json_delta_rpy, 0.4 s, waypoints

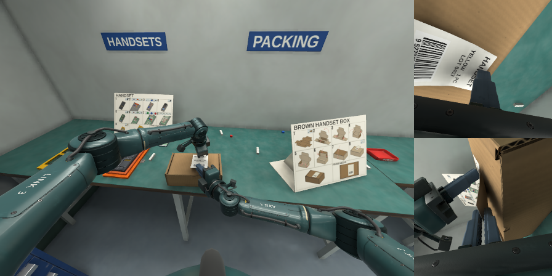R 535 50 103, 83 54 -15, -18 0 -98, 7. L 636 51 95, 37 0 -93, 87 35 35, 0. Base. Camera 117 3 549, 82 2 -57, 3 -100 0

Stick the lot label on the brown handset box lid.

{"right": {"position": {"x": 2.0, "y": -1.0, "z": 0.0}, "grip": 0.08}, "left": {"position": {"x": 0.0, "y": 0.5, "z": -2.9}, "rotation": {"roll": 0.0, "pitch": 0.1, "yaw": 0.0}}, "base": {"forward": 0.0, "left": -0.1, "turn_left": 0.0}}
